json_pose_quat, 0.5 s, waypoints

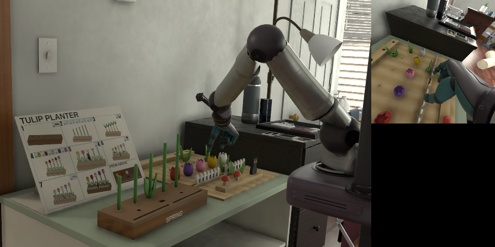R 533 -83 132, 35 -1 -94, -6 -100 -1, 42, tips 15 8 124, 15 86 125, 6 43 74, -10 40 66, -21 39 59. Base. Camera -331 1245 495, 60 -78 -17, -79 -61 5
{"arm": {"position": [0.533, -0.083, 0.132], "rotation": [0.002, 0.983, -0.028, 0.180], "gripper": 0.042, "thumb": [0.015, 0.008, 0.124], "index": [0.015, 0.086, 0.125], "middle": [0.006, 0.043, 0.074], "ring": [-0.010, 0.040, 0.066], "little": [-0.021, 0.039, 0.059]}, "base": [0.000, 0.000, 0.000]}

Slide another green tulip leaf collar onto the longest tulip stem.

{"arm": {"position": [0.557, -0.189, 0.106], "rotation": [0.006, 0.983, -0.033, 0.183], "ring": [-0.010, 0.040, 0.065], "little": [-0.021, 0.040, 0.059]}}
